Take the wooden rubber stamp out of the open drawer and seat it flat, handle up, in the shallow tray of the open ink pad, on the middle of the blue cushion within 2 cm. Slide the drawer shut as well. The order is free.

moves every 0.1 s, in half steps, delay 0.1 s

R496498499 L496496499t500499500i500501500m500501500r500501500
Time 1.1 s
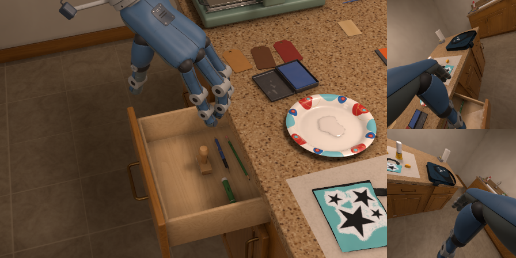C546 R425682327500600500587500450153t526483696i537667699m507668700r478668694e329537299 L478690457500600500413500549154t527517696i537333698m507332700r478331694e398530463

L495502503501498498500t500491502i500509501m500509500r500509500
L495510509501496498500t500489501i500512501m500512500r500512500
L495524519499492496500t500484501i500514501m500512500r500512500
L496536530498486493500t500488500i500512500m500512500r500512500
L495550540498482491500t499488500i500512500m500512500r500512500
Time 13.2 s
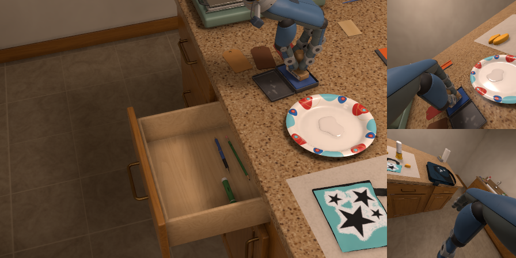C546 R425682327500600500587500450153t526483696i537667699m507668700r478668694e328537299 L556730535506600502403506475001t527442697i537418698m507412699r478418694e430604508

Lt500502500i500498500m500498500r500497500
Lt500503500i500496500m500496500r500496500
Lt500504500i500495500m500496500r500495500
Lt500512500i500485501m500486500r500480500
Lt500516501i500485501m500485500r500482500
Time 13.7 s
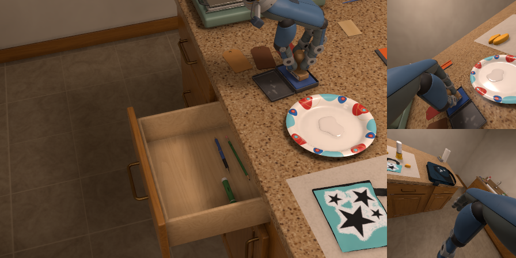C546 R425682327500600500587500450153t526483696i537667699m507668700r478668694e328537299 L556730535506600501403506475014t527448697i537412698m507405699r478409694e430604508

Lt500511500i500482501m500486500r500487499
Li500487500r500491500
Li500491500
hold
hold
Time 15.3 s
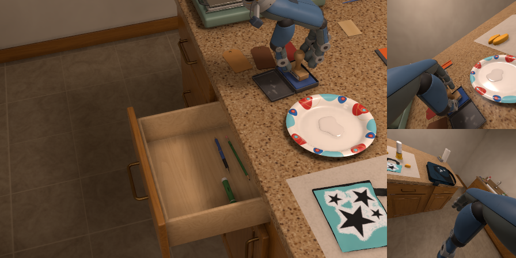C546 R425682327500600500587500450153t526483696i537667699m507668700r478668694e328537299 L555730534506600501403506475042t527459697i537391699m507391699r478391694e430603508

L495442497i500496500m500496500
L491404494r500496500
L480384488
L455406475501500498500
L427446462502500494500
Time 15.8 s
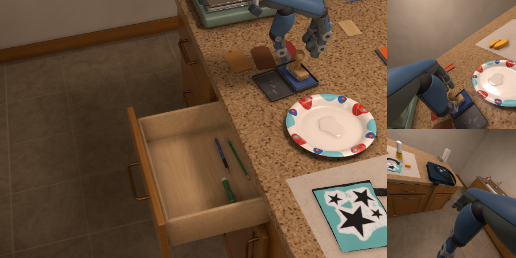C546 R425682327499600500587500450153t526483696i537667699m507668700r478668694e328537298 L554717534508600501403508475049t526462697i537387699m507387699r478386694e426589508

L399490452505500491500
L380520445506500487500
L367534441506500487500
L357544439504500486500
R496496499 L355546438503500488500e519482429
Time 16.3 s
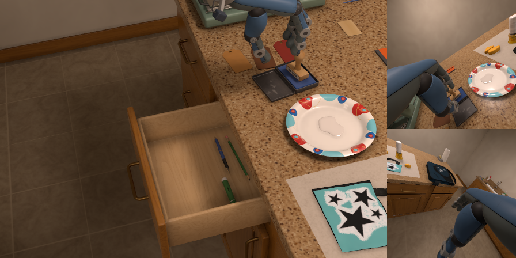C546 R425682326499600500587500450153t526483696i537667699m507668700r478668694e329537299 L535716524519598505405520475049t526462697i537387699m507387699r478386694e425571495

L355548438503500488500e523500438
L356550436503500488500e525514447
L356550436503500488500e526530464
L358550437504500486500e527542478
L358550437504500486500
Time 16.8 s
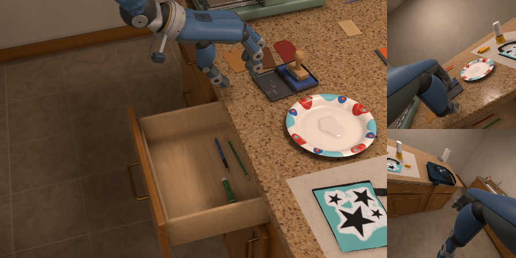C546 R425682326500600500587500450153t526483696i537667699m507668700r478668694e329537299 L509725513532594509409533476050t526463697i537387699m507387699r478386694e429572484

L358550437504502486500
L358552437504502486500
L358552437502502484500
L358552435502502484500
L359550437502502484500
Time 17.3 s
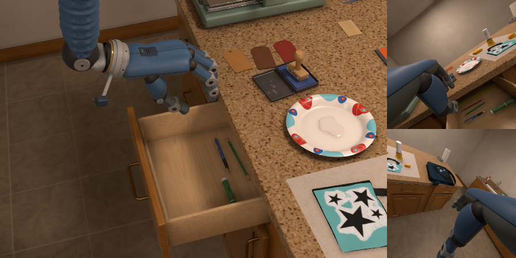C546 R425682326500600500587500450153t526483696i537667699m507668700r478668694e328537299 L482734500544589513414546477050t526463697i537387699m507387699r478386694e435589485

L363548438502502484500e513646559
L369546442500502485500e492654593
L383540450500502485500e477646608
L397534458499502487500e468634597
L412530464499504489500e472618565
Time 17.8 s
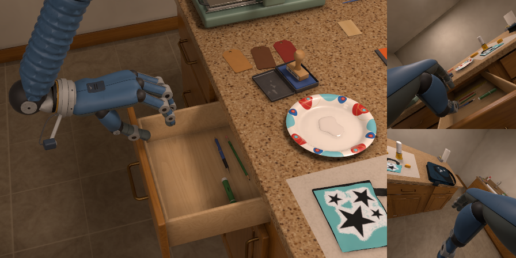C546 R425682326500600500587500450153t526483696i537667699m507668700r478668694e329537299 L458743489555582517421557479050t526463697i537387699m507387699r478386694e435619499

L428526468e467592561
L447522475494504498500e458566570
L465512484494502498500e444546593
L474508489e437532601
L475506491496504499500e435532594
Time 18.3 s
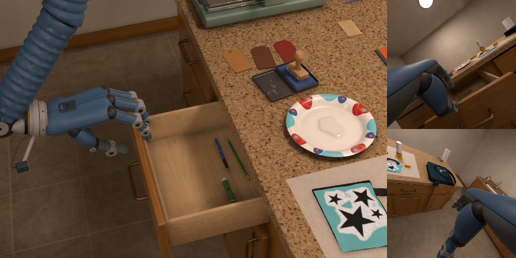C546 R425682326500600500587500450153t526483696i537667699m507668700r478668694e329537299 L446748483559579518424561479050t526463697i537387699m507387699r478386694e427636512

L477502492499504498500e438530585
R496498499 L479502492e438530576
L480502490497504497500e440530571
L479500492497502497500e439530566
L481500495497502495500e440530562
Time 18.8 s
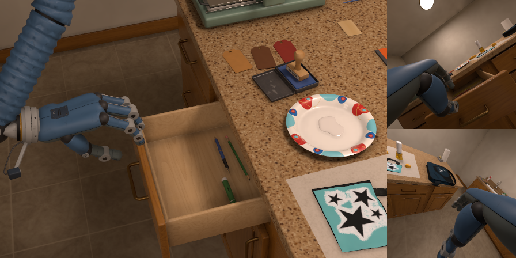C546 R425682326500600500587500450153t526483696i537667699m507668700r478668694e329537299 L443750481560578518424562480050t526463697i537387699m507387699r478386694e417644525

L479502494e442532555
L479502494499504496500e443530551
L479502494499504496500e444530545
L479504492e448530538
L479506492499502496500e449534534
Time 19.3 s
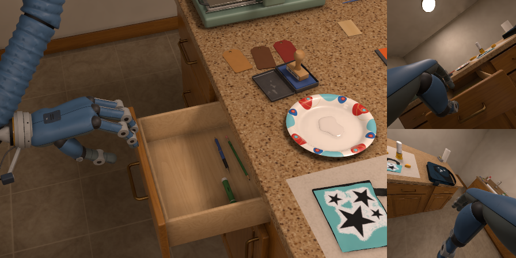C546 R425682327500600500587500450153t526483696i537667699m507668700r478668694e329537299 L439751480562577518426564480050t526463697i537387699m507387699r478386694e406652533

L479508492e450534530
L477510492499502496500e453534527
L477510492e454532523
L477512492499502496500e455534521
L477512492e458534516
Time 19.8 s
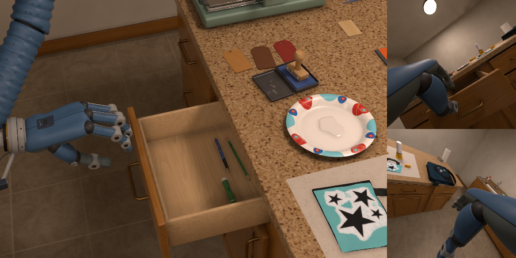C546 R425682327500600500587500450153t526483696i537667699m507668700r478668694e329537299 L435753478564575518427566481050t526463697i537387699m507387699r478386694e397659537

L477512492499502496500e459534514
L477510492e461530512
L477510492501500496500e462532510
L478510490501500496500e465532507
L476512489501500496500e466534503
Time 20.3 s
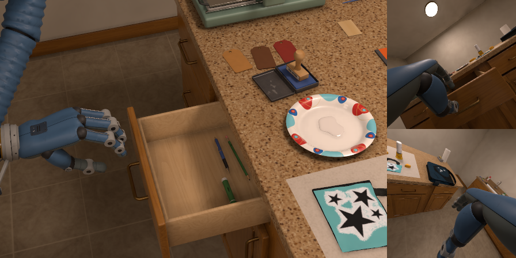C546 R425682327500600500587500450153t526483696i537667699m507668700r478668694e329537299 L432756476565574518429568481050t526463697i537387699m507387699r478386694e390667539

L470534488500500492500e453556498
L459570483501500488500e432592484
L457604482502500484500e412618474
L470626488505500481500e395626468
L488620497504500485500e398604470
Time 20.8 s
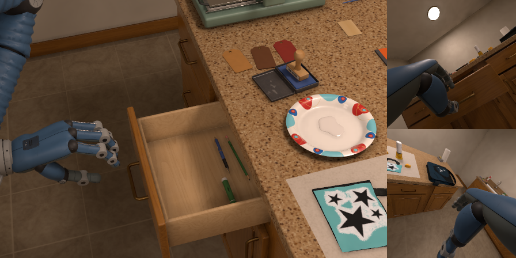C546 R425682326500600500587500450153t526483696i537667699m507668700r478668694e329537299 L426767473570569519434573482050t526463697i537387699m507387699r478386694e376684536

L507598504503500490500e416570480
L513564506e444536491
L509532505
hold
L500500500
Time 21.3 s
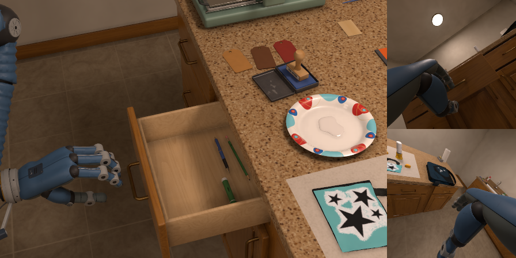C546 R425682327500600500587500450153t526483696i537667699m507668700r478668694e329537299 L428783474575563521439578483050t526463697i537387699m507387699r478386694e364694533

hold
hold
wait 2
L498498499
L500500500
hold
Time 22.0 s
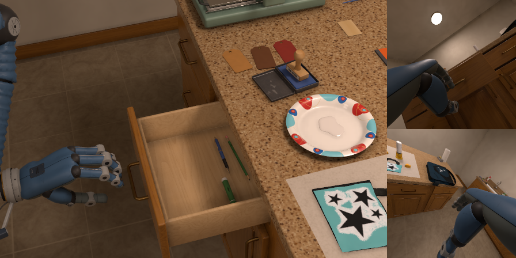C546 R425682327500600500587500450153t526483696i537667699m507668700r478668694e329537299 L428784474574564520438577483050t526463697i537387699m507387699r478386694e364694533

L500498500
hold
hold
L515496504
L533496509
L554496515
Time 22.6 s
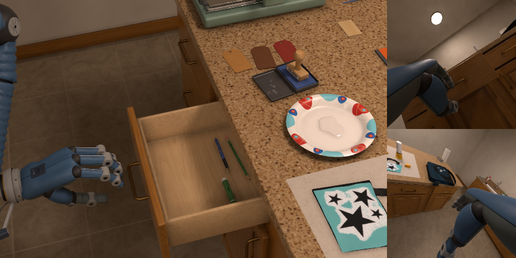C546 R425682326500600500587500450153t526483696i537667699m507668700r478668694e329537299 L429784474574564520438577483050t526463697i537387699m507387699r478386694e365693533

L570498519
L591496524i500500501e533476507
L612498530e538472506
L626498534m501498501e542470505
L631496535e545470504
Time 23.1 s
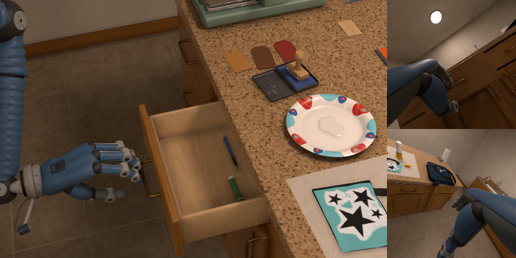C546 R425682327500600500587500450153t526483696i537667699m507668700r478668694e329537299 L445784479574564520439577483049t526463697i537388700m507388699r478386694e372689534

L634496534i500498500e544474499
L634494534e542476497
L631494535m500498501e539480494
L629494535e538484491
L622494533e534488488
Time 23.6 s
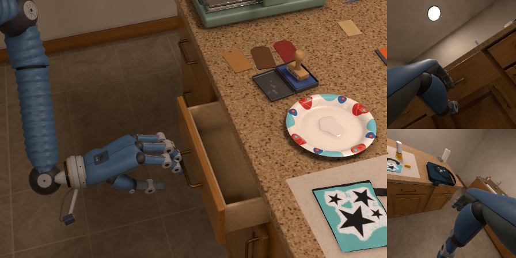C546 R425682327500600500587500450153t526483696i537667699m507668700r478668694e329537299 L472784486574564520438577483049t526463697i537388700m508388699r478386694e379685534

L610494530e530492487
L585494523i500498500
L562494517m499498501
L542494511t500500501m499498501
L533494509
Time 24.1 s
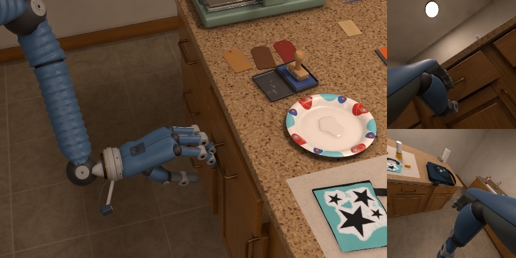C546 R425682327500600500587500450153t526483696i537667699m507668700r478668694e329537299 L491784491574564520438577483050t526463697i537386699m507387700r478386694e384684532

L521494508i499500501
hold
L504496501
Lm500498500
hold
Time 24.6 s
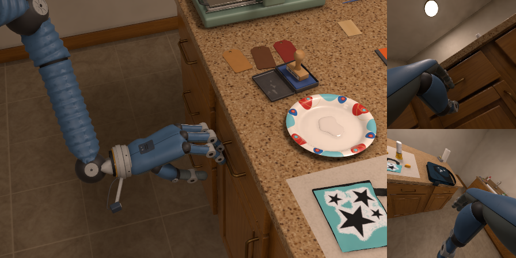C546 R425682327500600500587500450153t526483696i537667699m507668700r478668694e329537299 L494784492574564520438577483050t526463698i536387700m507387700r478386694e385683531

Li501500500
L498496499
L496496499
L483490495
L465482491i500499499m501498500
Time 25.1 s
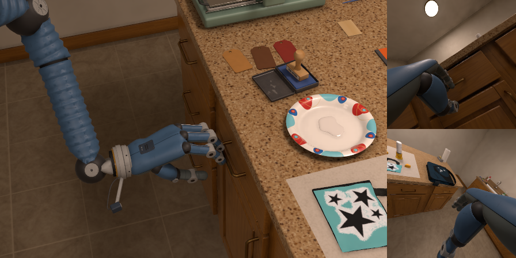C546 R425682327500600500587500450153t526483696i537667699m507668700r478668694e329537299 L494784492574564520438577483050t526463698i537387700m507387700r478386694e385683531

L440470484i500500499m501500500
L421462479m500501500e486482523
L411456476m500502500e483480524
L409456477e481482524
L423462479m500501500
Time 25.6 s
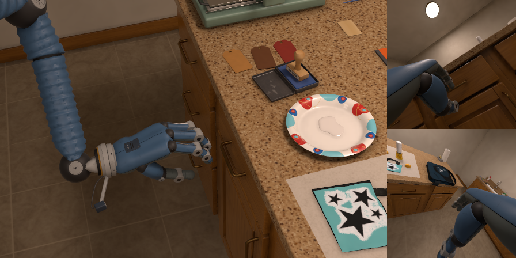C546 R425682327500600500587500450153t526483696i537667699m507668700r478668694e329537299 L482778489574565520438576483050t526463698i537387699m507387700r478386694e382679536

L442472486
L463482490
hold
hold
hold
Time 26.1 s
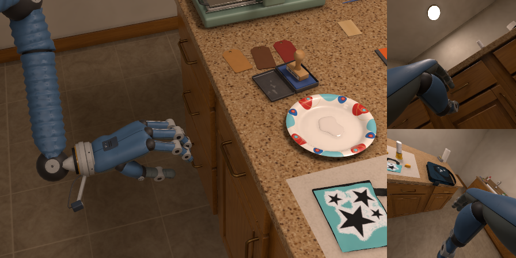C546 R425682327500600500587500450153t526483696i537667699m507668700r478668694e329537299 L473774486574564520438577483050t526463698i537387699m507387700r478386694e381677538

hold
hold
hold
hold
hold
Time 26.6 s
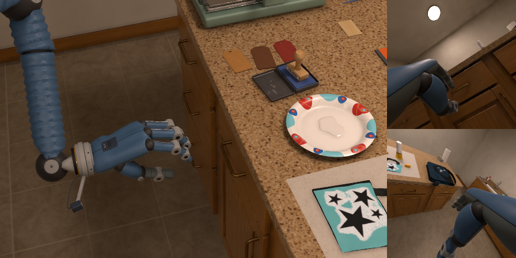C546 R425682327500600500587500450153t526483696i537667699m507668700r478668694e329537299 L473774486574564520438577483050t526463698i537387699m507387700r478386694e381677538

hold
hold
hold
hold
hold
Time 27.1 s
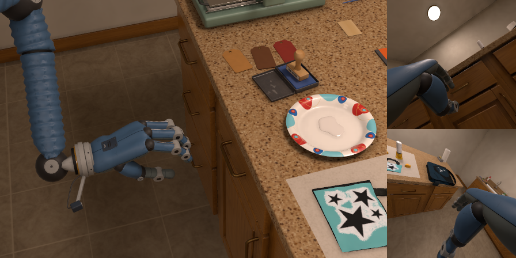C546 R425682327500600500587500450153t526483696i537667699m507668700r478668694e329537299 L473774486574564520438577483050t526463698i537387699m507387700r478386694e381677538

done
